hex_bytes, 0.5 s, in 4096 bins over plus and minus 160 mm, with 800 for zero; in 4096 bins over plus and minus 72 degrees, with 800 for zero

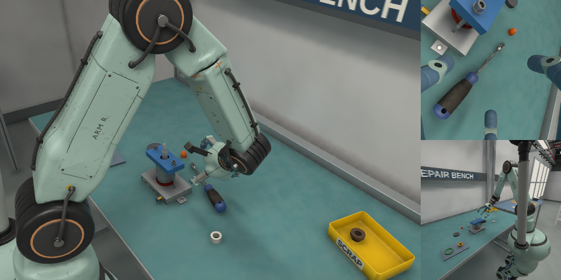R 12 609 793, -31 68 67, 69 -33 65, 95, tips 0 -55 147, 48 28 147, -48 28 147. Base. Camera 1591, 2 55 83, 100 -3 0

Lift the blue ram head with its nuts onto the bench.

C257B38849414FD8C7543800800800800800800800800800800800800
